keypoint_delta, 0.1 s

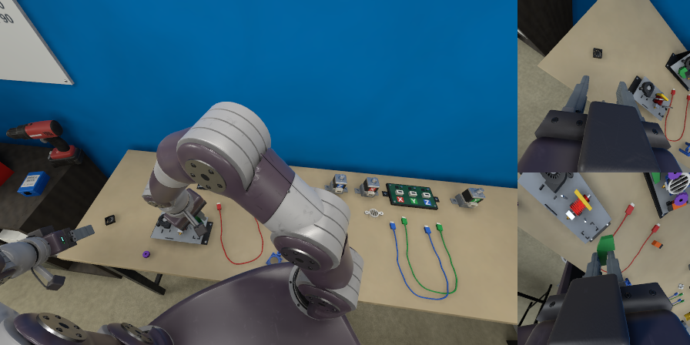R -180 619 298, 11 98 16, 58 -19 79, 15. L -514 617 250, -3 78 62, 92 -22 32, 53. Base. Camera 769, 0 79 61, 100 0 0

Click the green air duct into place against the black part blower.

R448516497498498488472508470 L500500501501500499501500499 B500500500
